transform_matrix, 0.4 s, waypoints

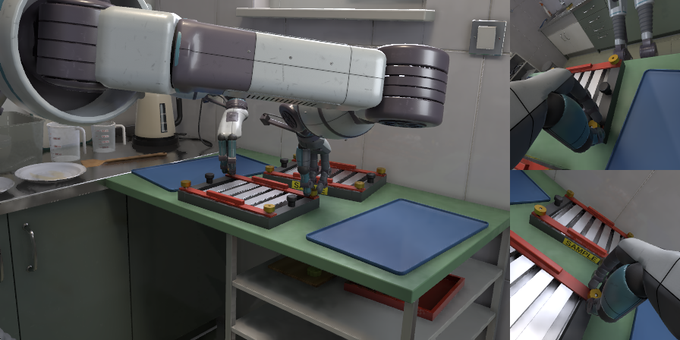R 749 -105 58, 0 1 -100, 97 22 0, 17, tips 21 39 153, 30 76 154, 5 78 154. L 718 181 58, 0 -1 -100, 72 69 -1, 14, tips 22 -40 152, 30 -70 152, 6 -79 154. Base. Camera -315 -945 477, 69 67 -27, 71 -71 2
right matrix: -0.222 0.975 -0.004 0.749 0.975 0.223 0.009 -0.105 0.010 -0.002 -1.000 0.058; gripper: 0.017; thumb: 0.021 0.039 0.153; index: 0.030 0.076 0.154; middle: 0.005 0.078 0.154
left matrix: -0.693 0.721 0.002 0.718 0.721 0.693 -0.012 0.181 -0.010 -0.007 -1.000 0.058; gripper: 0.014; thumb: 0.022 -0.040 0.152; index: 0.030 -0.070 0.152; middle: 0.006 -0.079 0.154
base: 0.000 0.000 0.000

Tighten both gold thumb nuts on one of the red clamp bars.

right matrix: -0.208 0.978 -0.003 0.748 0.978 0.208 0.003 -0.104 0.004 -0.002 -1.000 0.058; gripper: 0.015; thumb: 0.025 0.040 0.153; index: 0.030 0.076 0.153; middle: 0.005 0.079 0.154
left matrix: -0.688 0.726 0.000 0.718 0.726 0.688 -0.002 0.182 -0.001 -0.001 -1.000 0.058; gripper: 0.012; index: 0.030 -0.069 0.152; middle: 0.006 -0.080 0.155
